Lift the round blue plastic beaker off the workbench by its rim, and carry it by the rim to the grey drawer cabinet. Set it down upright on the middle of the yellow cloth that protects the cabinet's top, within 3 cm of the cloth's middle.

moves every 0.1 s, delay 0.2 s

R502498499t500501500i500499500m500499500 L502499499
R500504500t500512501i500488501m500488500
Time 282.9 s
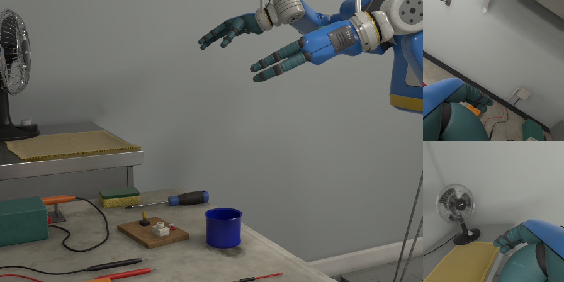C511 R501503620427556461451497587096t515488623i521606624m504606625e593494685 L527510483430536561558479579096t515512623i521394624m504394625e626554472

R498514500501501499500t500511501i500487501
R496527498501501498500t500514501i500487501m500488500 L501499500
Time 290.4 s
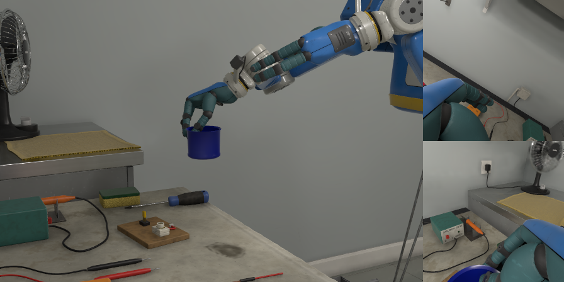C511 R487551548466580451418500558000t515538624i521551626m503552625e545525637 L527510483430537561558479579096t515512623i521394624m504394625e626554472

hold
B500499500
B500498500
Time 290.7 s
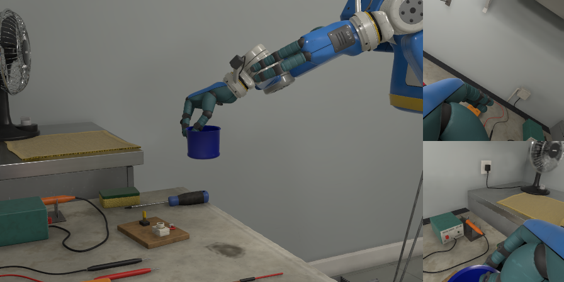C511 R487551548466580451418500558000t515538624i521551626m503552625e545525637 L527510483430537561558479579096t515512623i521394624m504394625e626554472

B501496500
B501495500
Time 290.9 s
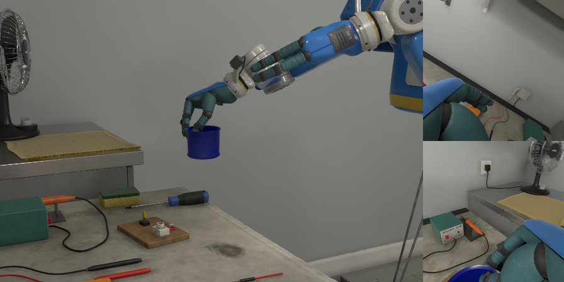C511 R487551548466580451418500558000t515538624i521551626m503552625e545525637 L527510483430537561558479579096t515512623i521394624m504394625e626554473

B501494500
B500493500
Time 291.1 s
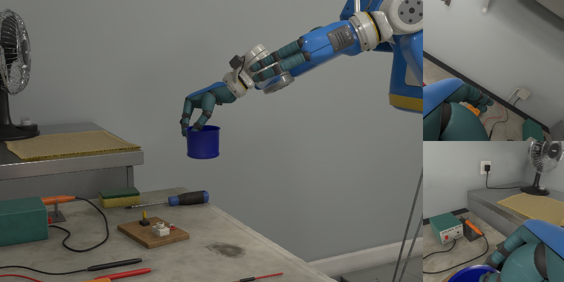C511 R486551549466580451418500558000t515538624i521551626m503552625e544525638 L526510483430536561558479579096t515512623i521394624m504394625e625554474

B501492500
B501492500
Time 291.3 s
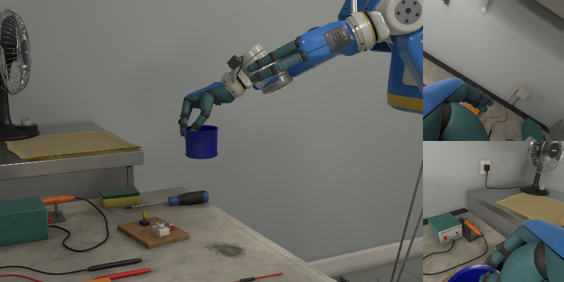C511 R485551550466580451418500558000t515538624i521551626m503552625e544525639 L525510485430537561558479579096t515512623i521394624m504394625e625554475

B501491500
B501490500
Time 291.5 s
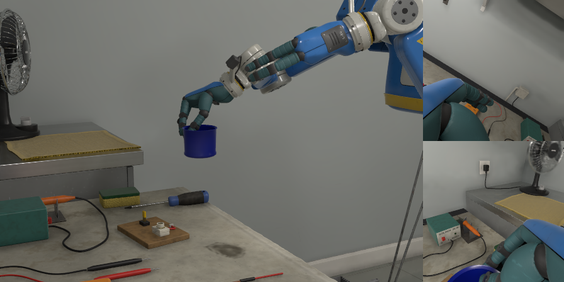C511 R484551552466580451418500558000t515538624i521551626m503552625e543525641 L524510487430537561558479579096t515512623i521394624m504394625e624554476

B501490500
B501490500
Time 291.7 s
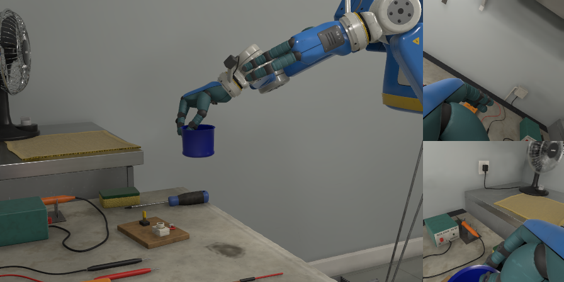C511 R483551554466580451418500558000t515538624i521551626m503552625e541525643 L523510489430537561558479579096t515512623i521394624m504394625e623554478

B501489500
B502489500
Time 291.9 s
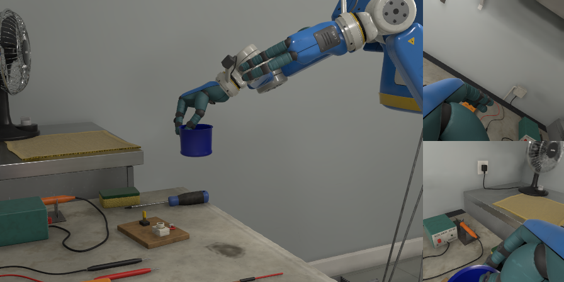C511 R482551556466580451418500558000t515538624i521551626m503552625e540525644 L522510491430537561558479579096t515512623i521394624m504394625e621554480

B502490500
B501490500
